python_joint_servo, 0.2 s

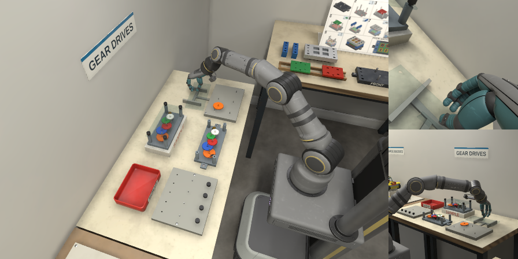R joints 28 44 -8 59 34 50 -49, 600 -266 51, 0 0 -100, 100 1 0, 12, tips 13 27 104, 21 51 106, 6 52 105. Torso joints 386. Base. Camera 317 586 791, 21 -62 -75, -95 -31 -1
arm.servo_j([0.495, 0.768, -0.143, 1.024, 0.587, 0.866, -0.854])
arm.gripper.move(0.012)
arm.move_thumb(0.013, 0.027, 0.104)
arm.move_index(0.021, 0.051, 0.106)
arm.move_middle(0.006, 0.052, 0.105)
torso.move(0.386)
base.move(0.000, 0.000, 0.000)

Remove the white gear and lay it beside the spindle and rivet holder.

arm.servo_j([0.492, 0.763, -0.149, 1.003, 0.579, 0.889, -0.838])
arm.gripper.move(0.023)
arm.move_thumb(0.013, 0.022, 0.104)
arm.move_index(0.020, 0.057, 0.106)
arm.move_middle(0.006, 0.057, 0.105)
